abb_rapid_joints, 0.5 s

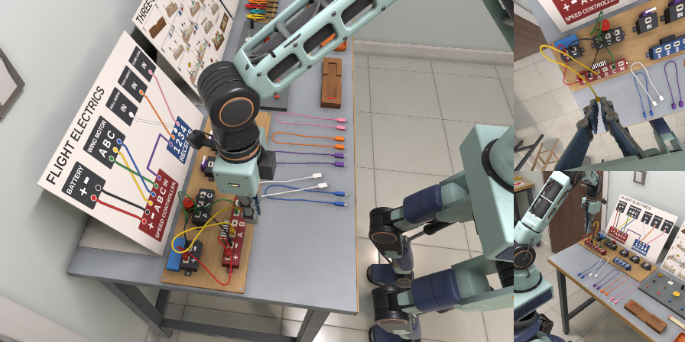R joints 8 40 33 87 -19 63 34, 535 149 159, -10 4 -99, -8 -100 -3, 8. Torso joints 358. Base. Camera 478 473 764, 8 -57 -82, -99 -13 -1
MoveAbsJ [8.0,40.4,33.4,87.4,-19.0,63.5,33.5], vmax, fine, tool0;
g_MoveTo 7.9;
Set_torso [357.7];
Set_base [0.0,0.0,0.0];

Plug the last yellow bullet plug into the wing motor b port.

MoveAbsJ [9.4,33.6,28.3,98.5,-29.7,39.5,36.2], vmax, fine, tool0;
g_MoveTo 0.0;
Set_base [0.1,0.0,0.0];
